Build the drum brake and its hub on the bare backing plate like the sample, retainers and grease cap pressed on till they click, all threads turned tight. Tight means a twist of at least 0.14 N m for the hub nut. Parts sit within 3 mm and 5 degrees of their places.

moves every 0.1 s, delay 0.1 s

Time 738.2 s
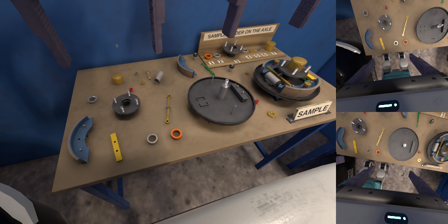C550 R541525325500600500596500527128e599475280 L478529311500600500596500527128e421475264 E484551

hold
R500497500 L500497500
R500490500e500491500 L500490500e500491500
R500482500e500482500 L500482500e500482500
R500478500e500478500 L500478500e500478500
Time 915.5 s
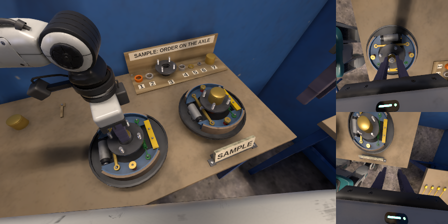C553 R588569317500600500594500535041e632523260 L467593306500600500457500590027e393523293 E496554

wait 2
L500500500500481500500
L500500500500461500500
L500500500500452500500
L500500500500448500500
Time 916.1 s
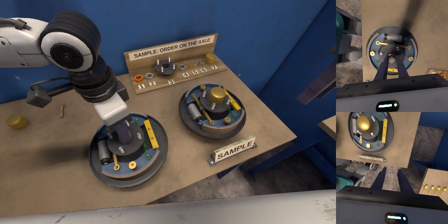C553 R588569317500600500594500535041e632523260 L467593306500600500426500567027e393523293 E496554

L500500500500447500500e500493499
L500500500500447500500
L500500500500446500500
L500500500500446500500
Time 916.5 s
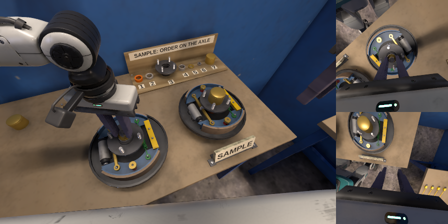C553 R588569317500600500594500535041e632523260 L467593306500600500400500503027e393521293 E496554

L500500500500446500500e502495500
L500500500500446500500
L500500500500446500500
L500500500500446500500e500494499
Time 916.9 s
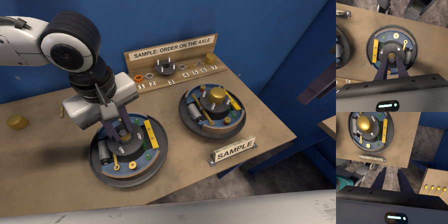C553 R588569317500600500594500535041e632523260 L467593306500600500438500421027e393520292 E496554

L500500500499446500500
L500500500499447500500
L500500500500447500500e501493499
L500500500500446500500
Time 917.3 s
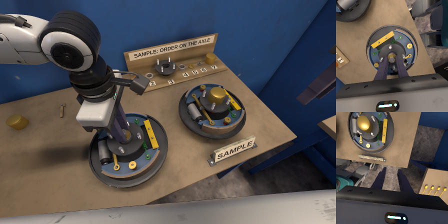C553 R588569317500600500594500535041e632523260 L467593306500600500516500401027e393517292 E496554

L500500499500446500500
L500500500500446500500e501494499
L500500500500446500500
L500500500500446500500
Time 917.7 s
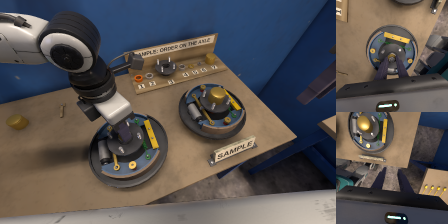C553 R588569317500600500594500535041e632523260 L467593306500600500584500445027e394514292 E496554

L500500500500447500500e501493499
L500500500500447500500
L500500500500446500500
L500500500500446499500e501493498
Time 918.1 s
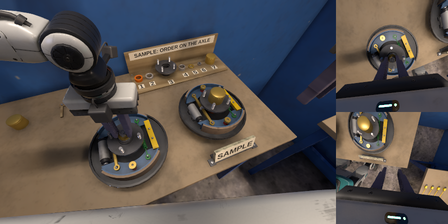C553 R588569317500600500594500535041e632523260 L467593306500600500597500524027e395512291 E496554

L500500500500450499500
L500500500500457500500
L500500500499474500500
hold
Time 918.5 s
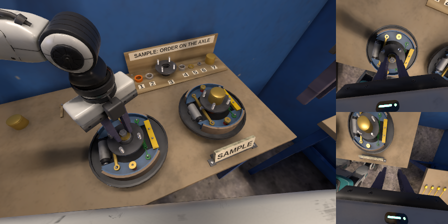C553 R588569317500600500594500535041e632523260 L467593306500600500563500578027e395510291 E496554

L500500500500499500500
L500500500500500500473
hold
L500500500
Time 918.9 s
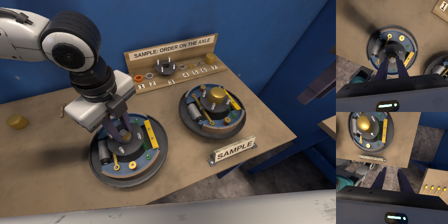C553 R588569317500600500594500535041e632523260 L467593306500600500556500583027e395510291 E496554

hold
hold
hold
L500500500500504500500
L500500500500519500500
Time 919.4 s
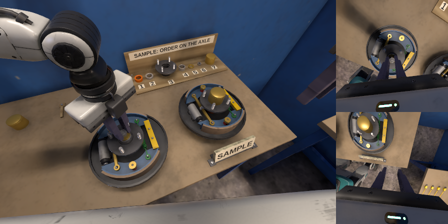C553 R588569317500600500594500535041e632523260 L467593306500600500557500582018e395510291 E496554

L500500499500536500500e499502500
L500500499500547500500
L500500499500552500500
L500500499500554500500e498506501
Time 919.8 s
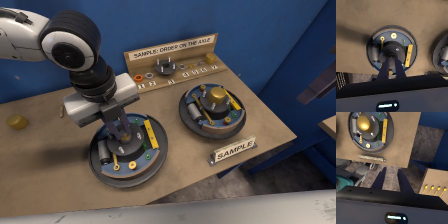C553 R588569317500600500594500535041e632523260 L467593306500600500588500547018e395511291 E496554

L500500499500554500500
L500500499500554500500
L499500499500554500500e498504500
L499500499500553500500
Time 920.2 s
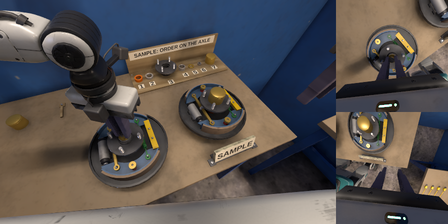C553 R588569317500600500594500535041e632523260 L467593306500600500590500457018e394515292 E496554

L499500499500553500500
L499500499500554500500
L499500499500554500500e499503500
L499499500500554500500
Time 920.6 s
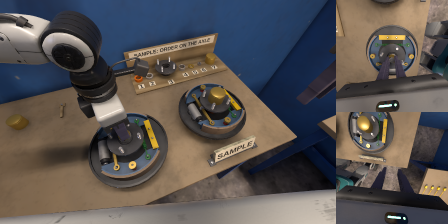C553 R588569317500600500594500535041e632523260 L467593306500600500540500408018e394517292 E496554

L499499500500554500500
L499499500500554500500
L499499500500554500500e499503500
L499499500500553500500
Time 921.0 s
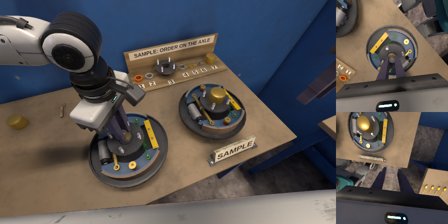C553 R588569317500600500594500535041e632523260 L467593306500600500459500409018e393520293 E496554

L499499500500553500500
L499499500500554500500e500502500
L499499500500554500500
L499499500500554500500
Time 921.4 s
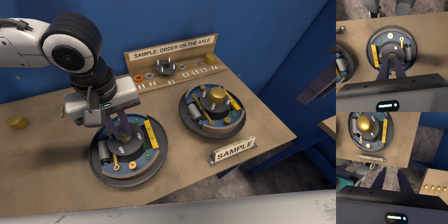C553 R588569317500600500594500535041e632523260 L467593306500600500402500478018e393522293 E496554

L499499500500554500500
L500499501500554500500e499501500
L500499500500553500500
L500499500500550500500
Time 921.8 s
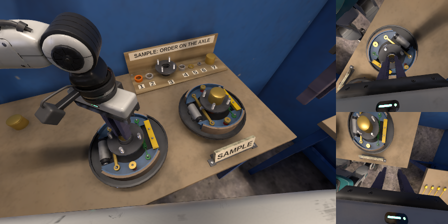C553 R588569317500600500594500535041e632523260 L467594306500600500413500548018e393523293 E496554

L500499500500543500510
L500499500500525500509
L500499500500509500500
hold
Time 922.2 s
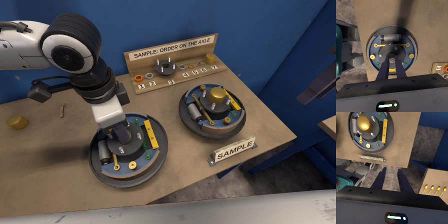C553 R588569317500600500594500535041e632523260 L467593306500600500456500590028e393525293 E496554

L500500500
hold
hold
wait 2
L500500500500481500500e499495499
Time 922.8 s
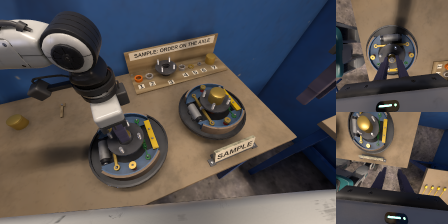C553 R588569317500600500594500535041e632523260 L467593306500600500457500590027e393525293 E496554

L500500500500461500500
L500500500500452500500
L500500500500448500500
L500500500500446500500e499495499
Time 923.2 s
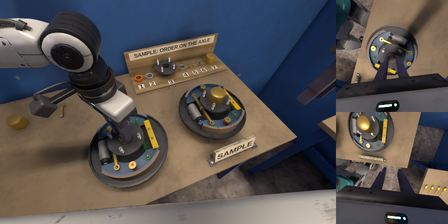C553 R588569317500600500594500535041e632523260 L467593306500600500409500542027e393523293 E496554

L500500500500446500500
L500500500500446500500
L500500500500446500500e500493499
L500500500500447500500
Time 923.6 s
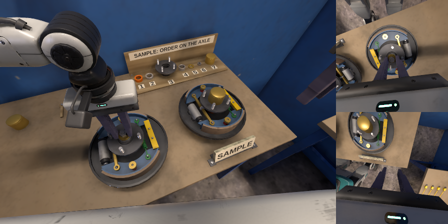C553 R588569317500600500594500535041e632523260 L467593306500600500408500461027e393521293 E496554

L500500500500447500500
L500500500500446500500
L500500500500446500500e500494499
L500500500500446500500
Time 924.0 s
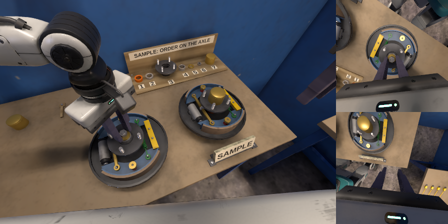C553 R588569317500600500594500535041e632523260 L467593306500600500456500410027e393520292 E496554

L500499500500446500500
L500500500500446500500e500494499
L500500500499446500500
L500500500499447500500
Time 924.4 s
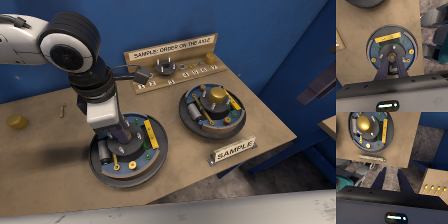C553 R588569317500600500594500535041e632523260 L467593306500600500537500407027e393517292 E496554

L500500500500447500500e501494499
L500500500500446500500
L500500500500446500500
L500500500500446500500e502493499
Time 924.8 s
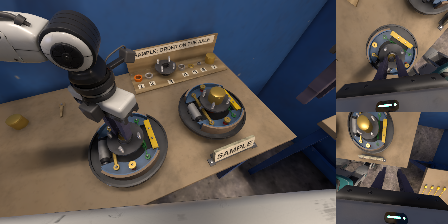C553 R588569317500600500594500535041e632523260 L467593306500600500596500474027e394514292 E496554

L500500500500446500500
L500500500500446500500
L501500500500447500500e501493499
L500500500500450500500
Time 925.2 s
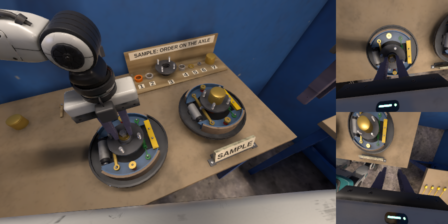C553 R588569317500600500594500535041e632523260 L467593306500600500590500544027e394512291 E496554

L500500500500457500500
L500500500500475499500
L500500500500492500500
L500500500500499500500
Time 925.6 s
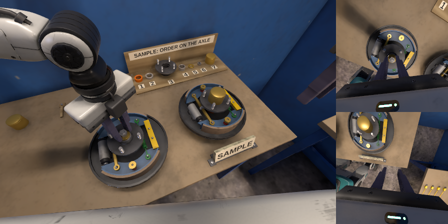C553 R588569317500600500594500535041e632523260 L467593306500600500556500583027e395510291 E496554

L500500500500500500473
hold
hold
hold
hold
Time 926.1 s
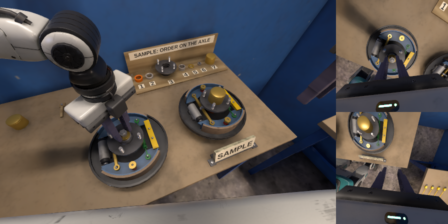C553 R588569317500600500594500535041e632523260 L467593306500600500556500583019e395510291 E496554

hold
L500500500500503500500
L500500500500519500500e500499500
L500500500500537500500
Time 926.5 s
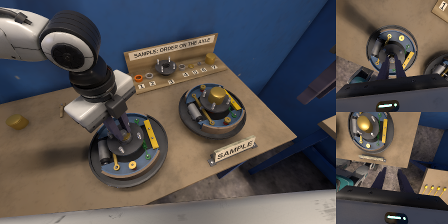C553 R588569317500600500594500535041e632523260 L467593306500600500558500582018e395510291 E496554

L500500499500547500500
L500500499500551500500
L500500499500553500500e499505501
L500499499500554500500
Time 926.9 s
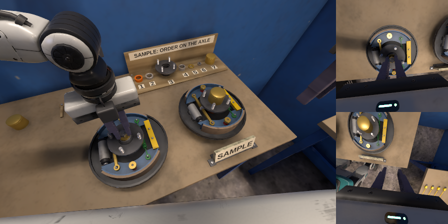C554 R588569317500600500594500535041e632523260 L467593306500600500598500518018e394513291 E496554

L500499499500554500500
L499499499500554500500e499504500
L499499499500554500500
L499499499500554500500
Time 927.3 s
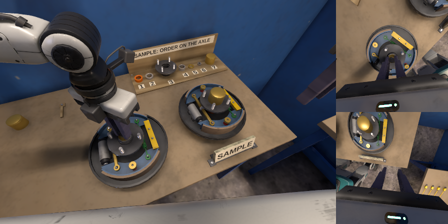C554 R588569317500600500594500535041e632523260 L467593306500600500580500440018e394516292 E496554

L499499499500554500500
L499499500500554501500e500502501
L499499500500553501500
L499499500500553500500
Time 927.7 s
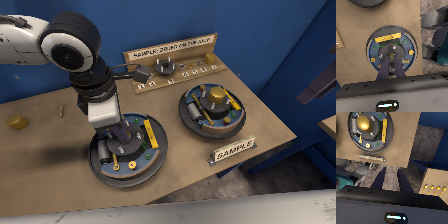C553 R588569317500600500594500535041e632523260 L467593306500600500510500400018e393518292 E496554

L499499500500554500500e499503500
L499499500501554500500
L499499500501554500500
L499499500500554500500e499503500
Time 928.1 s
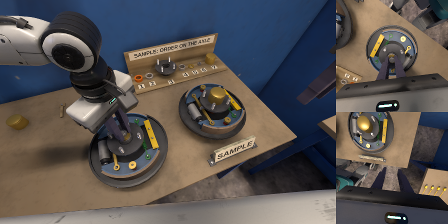C553 R588569317500600500594500535041e632523260 L467593306500600500433500425018e393520293 E496554

L499499500500554500500
L499499500500554500500
L499499500500553500500e499502500
L499499500500553500500
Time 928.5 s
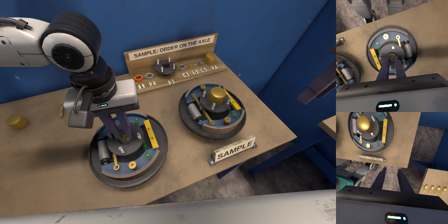C553 R588569317500600500594500535041e632523260 L467593306500600500401500489018e393522293 E496554

L500499500500554500500
L500498500500554500500e499501500
L500498500500550500500
L500498500500543500510
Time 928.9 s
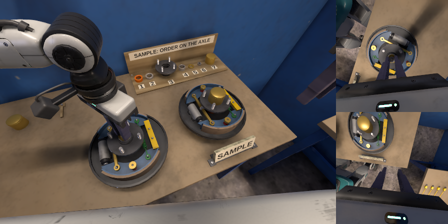C554 R588569317500600500594500535041e632523260 L467593306500600500431500572018e393523293 E496554

L500498500500526499509
hold
L500498500500501500500
hold
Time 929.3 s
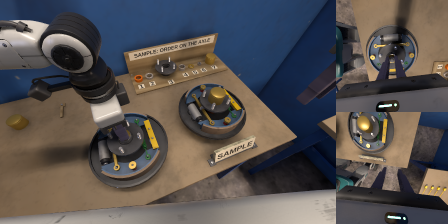C553 R588569317500600500594500535041e632523260 L467593306500600500457500590027e393524293 E496554

hold
hold
hold
L500501500500481500500
L500501500500461500500e499495499
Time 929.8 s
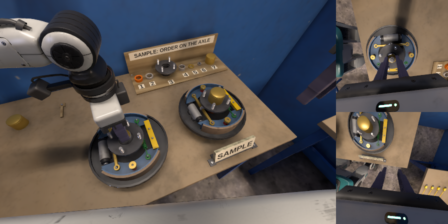C553 R588569317500600500594500535041e632523260 L467593306500600500446500584027e393524293 E496554

L500500500500452500500
L500499500500448500500
L500500500500447500500
L500500500500446500500e499495499
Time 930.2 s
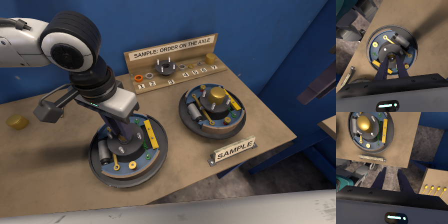C553 R588569317500600500594500535041e632523260 L467593306500600500405500532027e393523293 E496554

L500500500500446500500
L500500500500446500500
L500500500500446500500e500494499
L500500500500447500500
